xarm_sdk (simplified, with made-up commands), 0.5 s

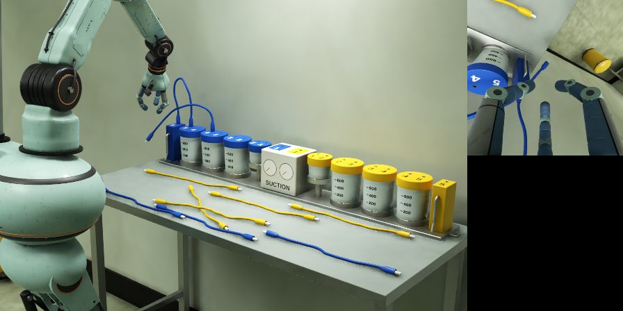R 535 214 223, 20 37 -91, -5 93 37, 39, tips 0 -27 147, 23 14 147, -24 14 147. Base. Camera -973 -1488 676, 72 64 -27, 66 -75 0
arm.set_servo_cartesian([534.9, 214.3, 223.4, 157.8, 11.8, 178.3])
arm.set_gripper_position(234)
arm.move_thumb(0.0, -27.4, 146.8)
arm.move_index(23.4, 13.7, 146.9)
arm.move_middle(-24.2, 14.0, 146.5)
base.move(0.0, 0.0, 0.0)

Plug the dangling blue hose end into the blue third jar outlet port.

arm.set_servo_cartesian([507.2, 214.5, 176.7, 159.8, 13.1, 178.8])
arm.move_thumb(0.0, -26.9, 146.1)
arm.move_index(23.5, 14.1, 147.0)
arm.move_middle(-24.5, 14.1, 146.7)
base.move(-0.1, 0.0, 0.0)
